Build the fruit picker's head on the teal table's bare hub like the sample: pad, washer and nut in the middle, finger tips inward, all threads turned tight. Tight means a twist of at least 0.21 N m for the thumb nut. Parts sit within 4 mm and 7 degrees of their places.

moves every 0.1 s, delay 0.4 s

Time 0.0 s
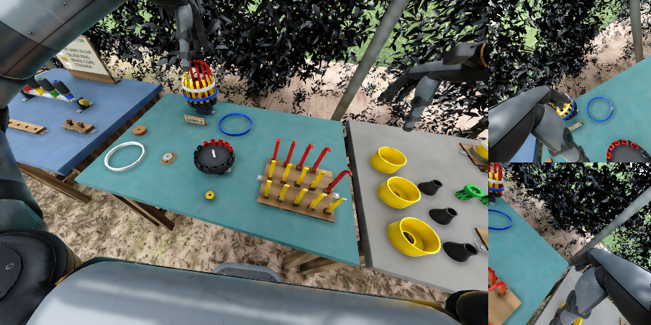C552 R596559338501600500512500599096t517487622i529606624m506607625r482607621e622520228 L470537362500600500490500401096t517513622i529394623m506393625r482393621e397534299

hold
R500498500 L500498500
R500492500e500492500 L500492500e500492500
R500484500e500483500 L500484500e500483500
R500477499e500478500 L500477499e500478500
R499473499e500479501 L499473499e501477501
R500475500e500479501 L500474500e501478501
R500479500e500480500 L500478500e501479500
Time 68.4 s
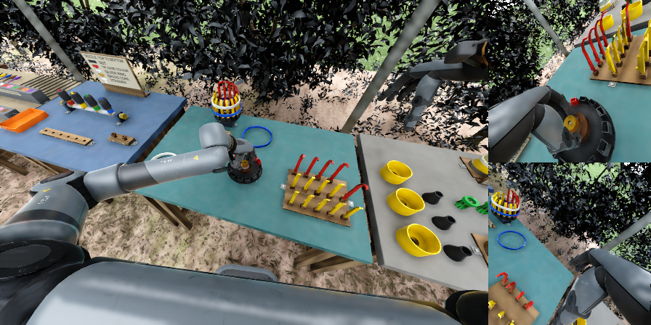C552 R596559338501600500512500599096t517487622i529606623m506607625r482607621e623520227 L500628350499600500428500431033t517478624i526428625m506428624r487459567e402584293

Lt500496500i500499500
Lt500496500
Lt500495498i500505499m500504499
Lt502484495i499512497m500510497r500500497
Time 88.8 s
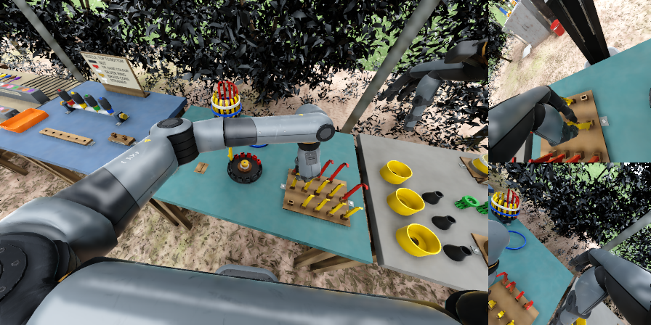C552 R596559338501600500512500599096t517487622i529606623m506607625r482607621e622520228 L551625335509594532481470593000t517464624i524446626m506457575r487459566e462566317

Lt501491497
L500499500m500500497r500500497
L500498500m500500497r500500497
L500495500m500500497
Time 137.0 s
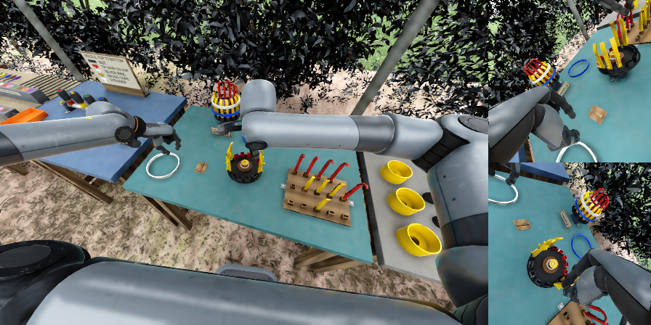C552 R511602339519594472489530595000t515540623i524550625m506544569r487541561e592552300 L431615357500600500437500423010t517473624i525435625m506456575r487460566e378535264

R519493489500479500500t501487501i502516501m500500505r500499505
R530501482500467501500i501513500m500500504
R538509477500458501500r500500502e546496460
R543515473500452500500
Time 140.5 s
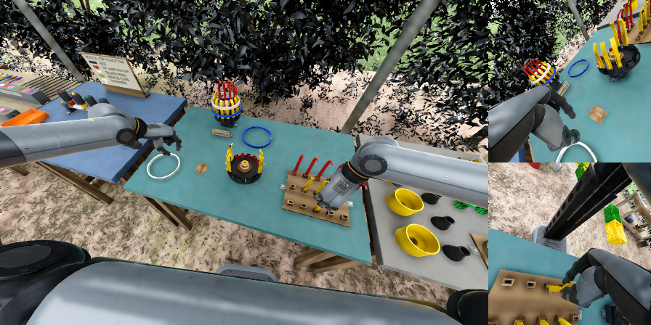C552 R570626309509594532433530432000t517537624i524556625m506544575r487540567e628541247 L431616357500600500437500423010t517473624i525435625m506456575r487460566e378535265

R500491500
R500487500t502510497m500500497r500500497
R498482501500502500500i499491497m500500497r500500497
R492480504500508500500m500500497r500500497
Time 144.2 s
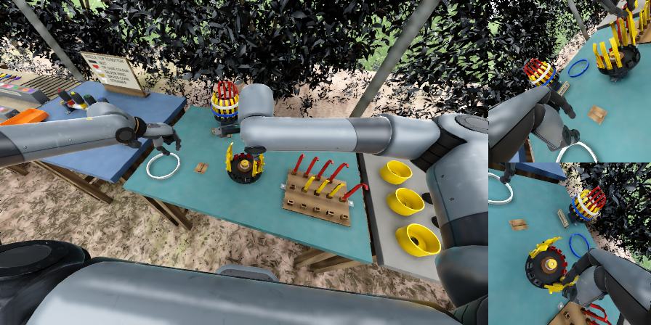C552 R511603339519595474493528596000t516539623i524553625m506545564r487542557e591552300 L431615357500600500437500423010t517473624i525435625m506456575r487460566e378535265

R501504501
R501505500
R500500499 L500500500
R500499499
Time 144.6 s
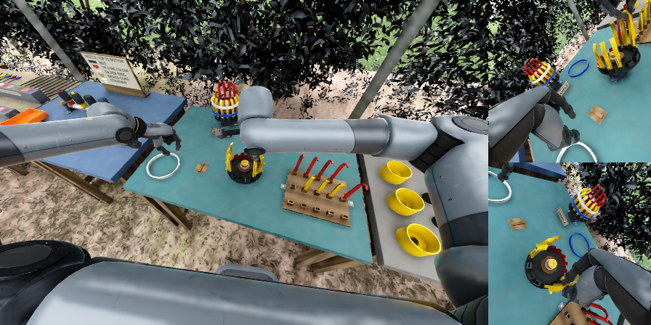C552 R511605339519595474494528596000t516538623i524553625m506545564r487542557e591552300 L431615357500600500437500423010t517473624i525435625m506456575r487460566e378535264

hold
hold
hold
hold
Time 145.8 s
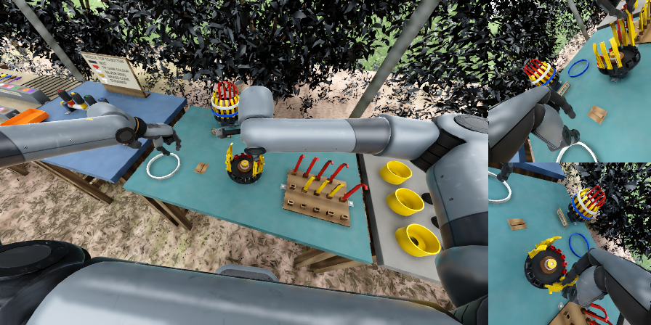C552 R511604339519595474494528596000t517538623i524553625m506545564r486543557e591552300 L431615357500600500437500423010t517473624i525435625m506456575r487460566e378535264

hold
R500501500
R501502500
R501503500
R501503500
R501504501
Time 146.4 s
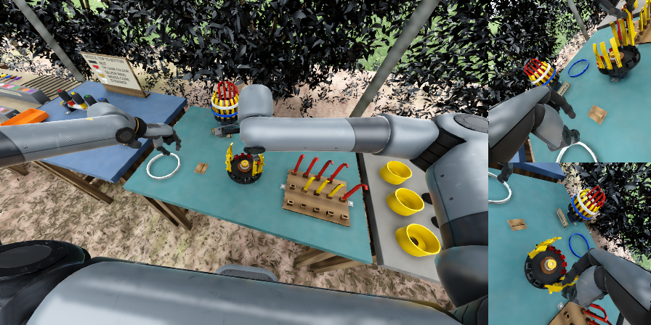C552 R511604339519595474494528596000t517538623i524553625m506545564r486543557e591552300 L430615357500600500437500423010t517473624i525435625m506456575r487460566e378535265

R502504501
R501504500
R500504500
R499505500
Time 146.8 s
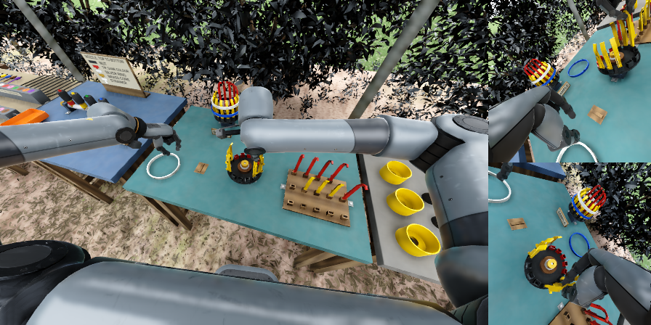C552 R511605339519594474494528596000t517538623i524553625m506545564r486543557e591552300 L430615357500600500437500423010t517473624i525435625m506456575r487460566e378535265

R499505500
R500505499
R500505499
R501505500
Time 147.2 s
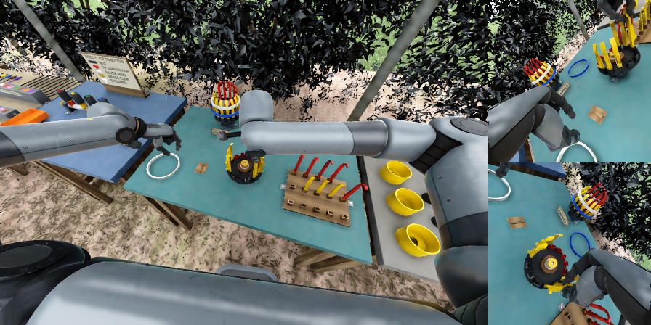C552 R511607339519594474494528596000t517538623i524553625m506545564r486543557e591553300 L430615357500600500437500423010t517473624i525435625m506456575r487460566e378535265

R501505500
R500504500
hold
R500500500
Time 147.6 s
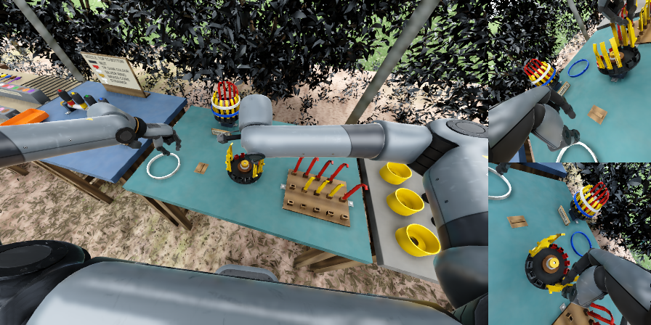C552 R511609339519594474494528596000t517538623i524553625m506545564r486543557e591554300 L431615357500600500437500423010t517473624i525435625m506456575r487460566e378535265

hold
hold
hold
hold
hold
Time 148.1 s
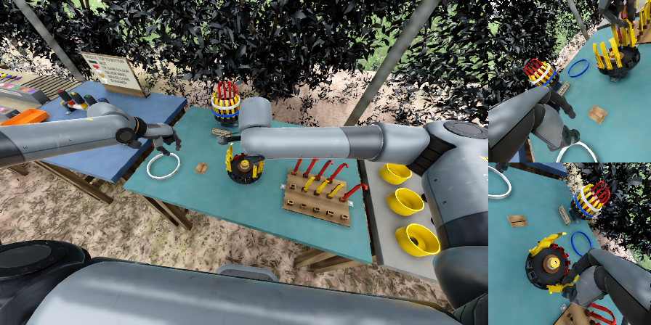C552 R511611339519595474494528596000t517538623i524553625m506545564r486543557e591555300 L431615357500600500437500423010t517473624i525435625m506456575r487460566e378535265

Rt503509498i499492497
Rt502504499i500496499
R500499500t500499500i500500499
R500499500i500501500
R500498501t500498500i500502500
R500497501t500498500i500502500
R500494501500499499500t500497500i500503500
R502480504500494499500t500492500i501509500m500499504r500498504
R508469506500487500500i501509500m500498507r500498506
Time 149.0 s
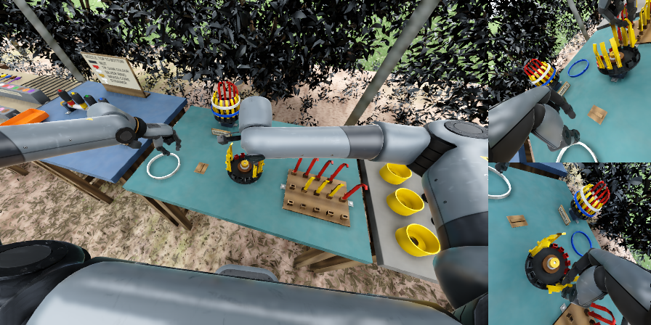C552 R511610339519594474494528596000t516536623i524554625m506545564r486543557e591555300 L431615357500600500437500423010t517473624i525435625m506456575r487460566e378535265

R524478499500474501500m500498507r500498507
R542497489499461500500m500500506r500499506
R556509483499452500500m500501504
R562514481499449500500m500501503e555488440
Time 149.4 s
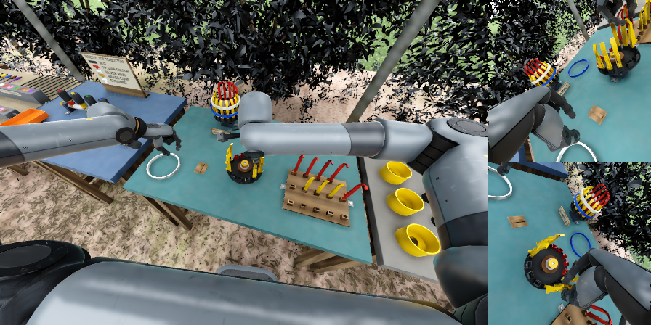C552 R512606340521594474491528595002t516533624i524558625m506545564r487542557e591553300 L431615357500600500437500423010t517473624i525435625m506456575r487460566e378535264

R561515481499449500500r500500501e545484439
R556514482498452500500m500500501
R554514484498454500500
R554513485499455500500
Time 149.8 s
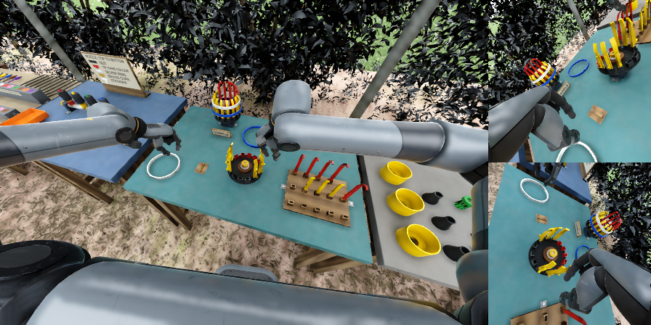C552 R528602338531594487444529578010t516528623i525565625m506544573r487540565e609549286 L431615357500600500437500423010t517473624i525435625m506456575r487460566e378535264

R555514484499454499500
R557515483499453499500
R556515484499454499500
R549514488499460499500
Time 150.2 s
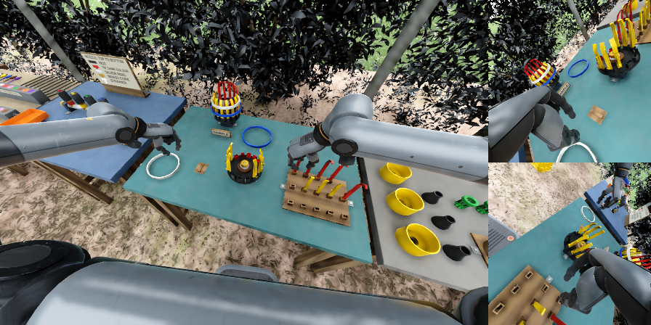C552 R550608332533594508409530529010t516527623i525565625m506544574r487540566e623542263 L430615357500600500437500423010t517473624i525435625m506456575r487460566e378535265

R540516492499469499500
R526520498499480499500
R513522504498491499500
R505518505499497499500e499508510
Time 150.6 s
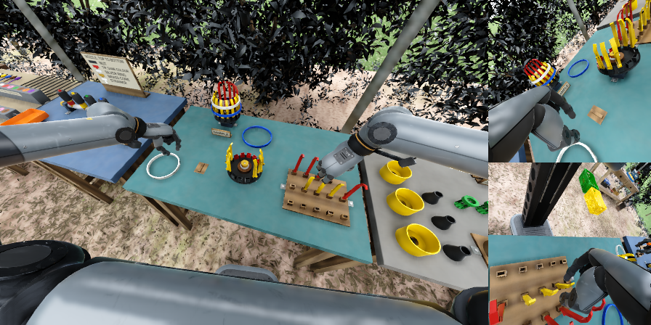C552 R576614324520594529415531458010t516527623i525565625m506544574r487540566e627538250 L430615357500600500437500423010t517473624i525435625m506456575r487460566e378535265

R502511503e499503506
R500504501
hold
R500500500
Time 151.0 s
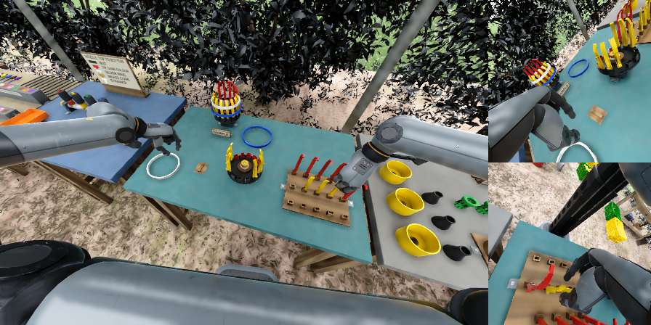C552 R588622323510594533433531433010t516527623i525565625m506544574r487540566e627541250 L430615357500600500437500423010t517473624i525435625m506456575r487460566e378535265

hold
hold
hold
hold
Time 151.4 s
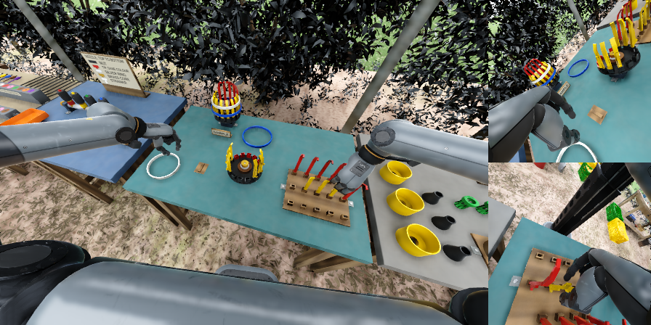C552 R588625324510594533433531432010t516527623i525565625m506544574r487540566e627541251 L431615357500600500437500423010t517473624i525435625m506456575r487460566e378535265

Rt501505500i500496500
hold
Rt500505500i499496500
Rt500504500i500496500
Rt500504500i500496500
Rt500504500i500496500
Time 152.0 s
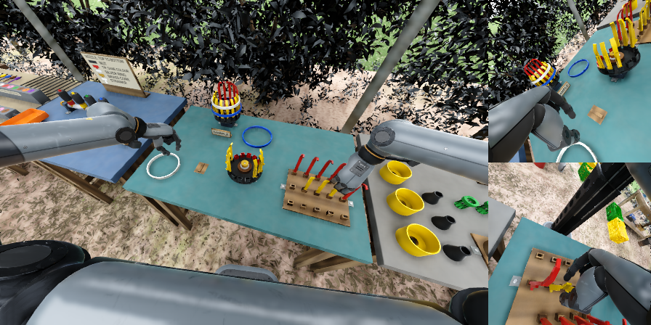C552 R588625324510594533433531432009t517528624i525564625m506544574r487540566e627542251 L431615357500600500437500423010t517473624i525435625m506456575r487460566e378535265

Rt500504500i500495500
Rt500504500i500495500
Rt500504500i500495500
Rt500501499i500498499
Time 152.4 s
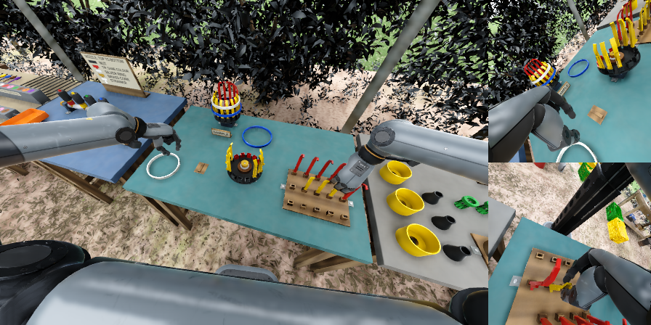C552 R588625324510594533433531432001t517534624i525559625m506544574r487540566e627542251 L430615357500600500437500423010t517473624i525435625m506456575r487460566e378535264

Rt501505498i500495498m500500499r500500499
Rt501509497i499492496m500500497r500500497
R500498500t501509497
R500495500i499492497m500500497r500500497
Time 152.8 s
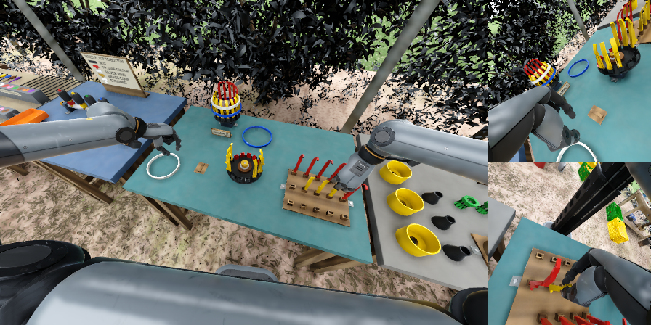C552 R588625324510594533433531432000t517537624i524555625m506544574r487540566e627542251 L430615357500600500437500423010t517473624i525435625m506456575r487460566e378535265

R500484500m500500497r500500497
R500471500m500500497
R499459500m500500497r500500497
R499450499
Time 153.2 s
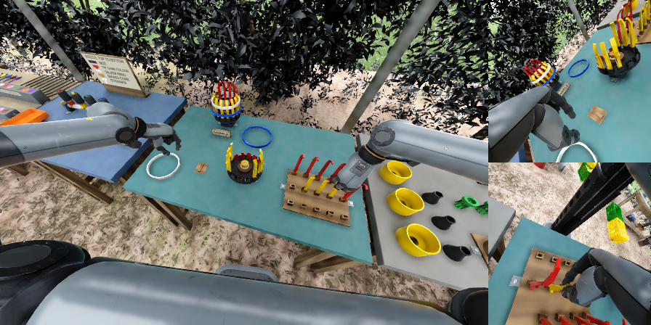C552 R588625324510594533433531432000t516539623i524554624m506544572r487540564e627541251 L430615357500600500437500423010t517473624i525435625m506456575r487460566e378535264

R496447500499504500500m500500497r500501497
R490449501499509500500
R479457504500519500500
R465468505500530500500m500500497r500501498
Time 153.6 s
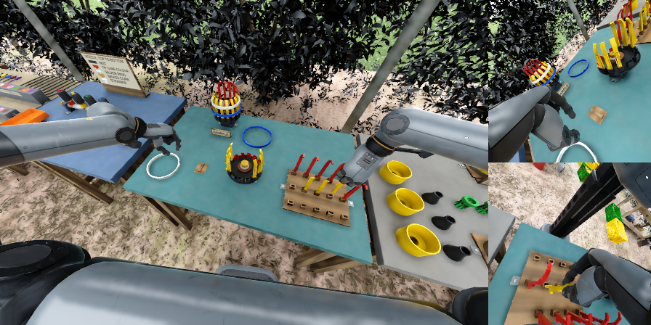C552 R588614324510594533433531432000t516539623i524554625m506544569r487540561e627537249 L430615357500600500437500423010t517473624i525435625m506456575r487460566e378535264

R454477507500540500500e497494510
R448484508500547500500
R445487509500550501500
R446489509501549501500
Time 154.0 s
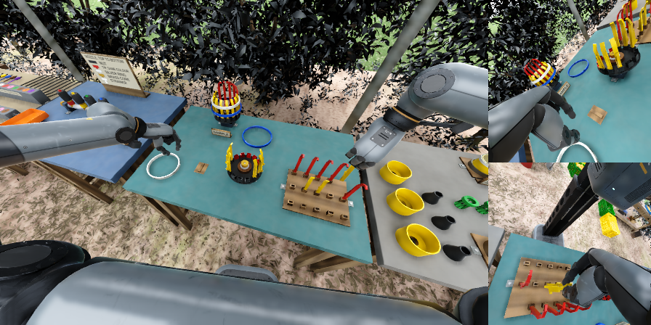C552 R583592325515594531424531443000t516539623i524554625m506544566r487541558e626532247 L430615357500600500437500423010t517473624i525435625m506456575r487460566e378535265

R447488509501548501500
R448489509501548501500
R448488510501549500500t503507498m500501500r500501500e476498549
R447488510501549500500e467494553
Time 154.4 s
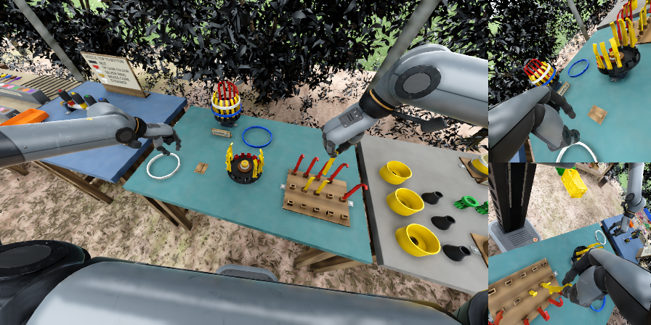C552 R563584328531594515405532501000t516539623i524554625m506544563r487542556e625531254 L431615357500600500437500423010t517473624i525435625m506456575r487460566e378535265

R447488510501550500500e457492554
R447488510501551500500e450490551
R449491509502549500500e445487544
R453498507502545500500e446489535
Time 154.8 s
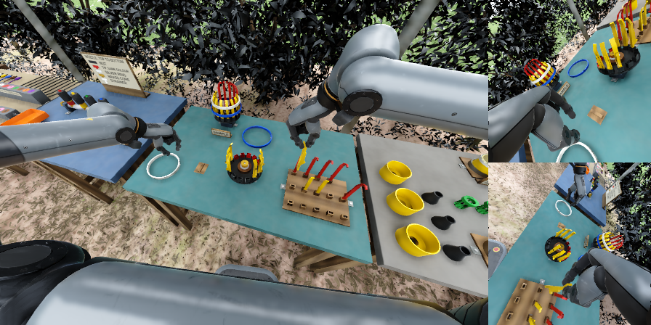C552 R540579331534594491430531564000t516539623i524554625m506544563r486542556e617532272 L430615357500600500437500423010t517473624i525435625m506456575r487460566e377535265

R462509505501538500500
R475524504501526500500
R487536502501515501500
R496543501500506501500
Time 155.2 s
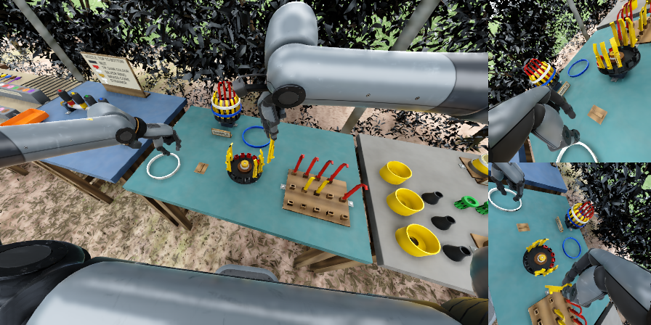C552 R518574334520594472490531595000t517539623i524554625m506545563r486543556e597527293 L430616357500600500437500423010t517473624i525435625m506456575r487460566e378535264

R500543500500502501500
R501541500
R500533499e500512502
R499521499
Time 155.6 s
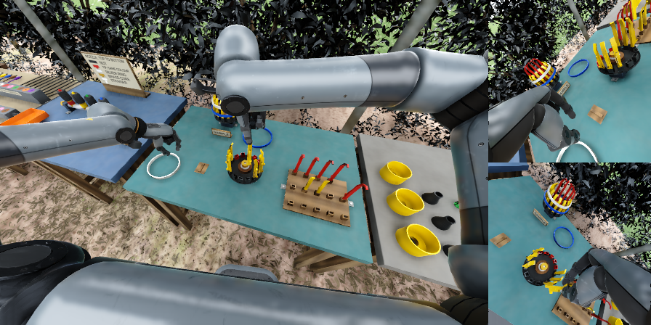C552 R505583336507594467530530591000t517539623i524554625m506545563r486543556e583529302 L431615357500600500437500423010t517473624i525435625m506456575r487460566e378535265

R500510499
R501504500
hold
hold
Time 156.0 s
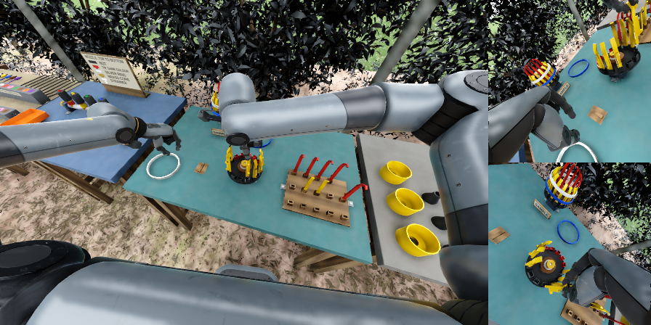C552 R505599336506594466531530590000t517539623i524554625m506545563r486543556e582537304 L430615357500600500437500423010t517473624i525435625m506456575r487460566e378535264

hold
hold
R500500500
R500501502501501500500
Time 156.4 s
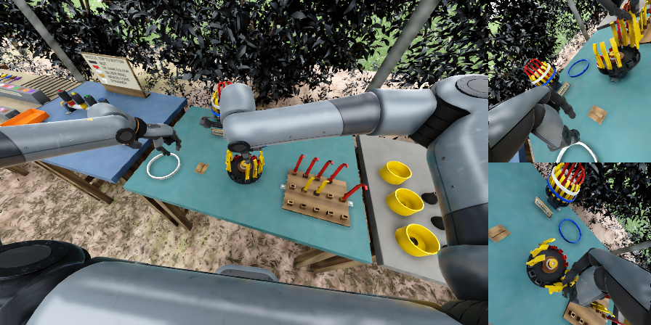C552 R505604336506594467531530590000t517539623i524554625m506545563r486543556e582538304 L430616357500600500437500423010t517473624i525435625m506456575r487460566e378535265

R500503502501502499500
R500504501
R501504500
R501504500
R501504500
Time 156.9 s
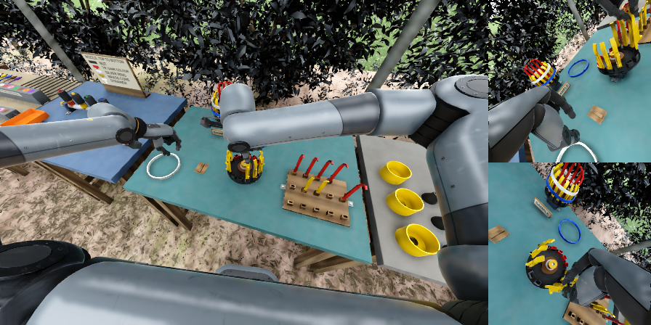C552 R505604337505594468532529590000t517539623i524554625m506545563r486543556e582538304 L430616357500600500437500423010t517473624i525435625m506456575r487460566e378535265

R500504500
R500505500
R500505500
R500505500
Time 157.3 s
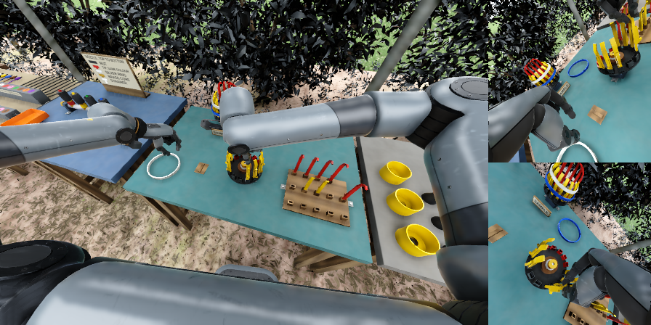C552 R505606337506594467533529590000t517539623i524554625m506545563r486543556e581539304 L431616357500600500437500423010t517473624i525435625m506456575r487460566e378535265

R500505500
R500506500
R500505499
R500504499
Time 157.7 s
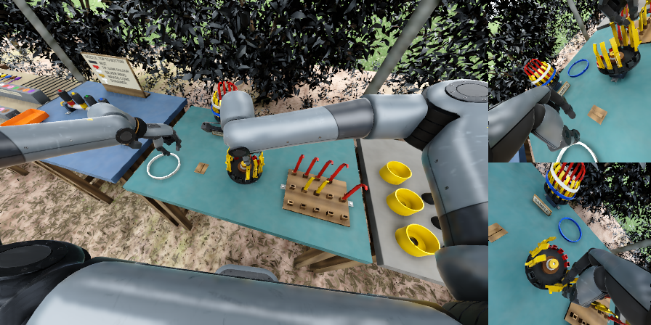C552 R505608337506594468533529590000t517539623i524554625m506545563r486543556e581540304 L431616357500600500437500423010t517473624i525435625m506456575r487460566e378535265

R500502500
R500500500
hold
hold
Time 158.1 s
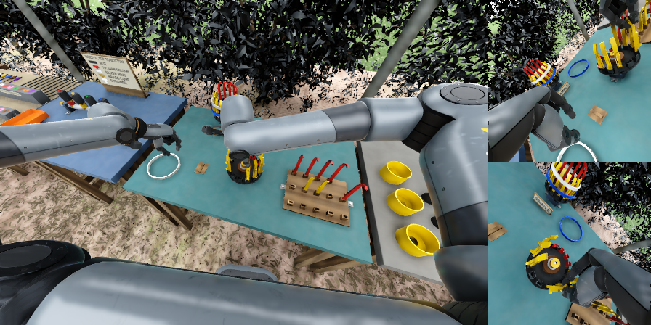C552 R505610337506594467533529590000t517539623i524554625m506545563r486543556e581541304 L431616357500600500437500423010t517473624i525435625m506456575r487460566e378535265

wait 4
Rt502504499i500496498
R500499501t500499500i500501500
R500498501
Rt500498500i500501500
R500498500t500498500i500502500
R501495501500499500500t500497500i500503500
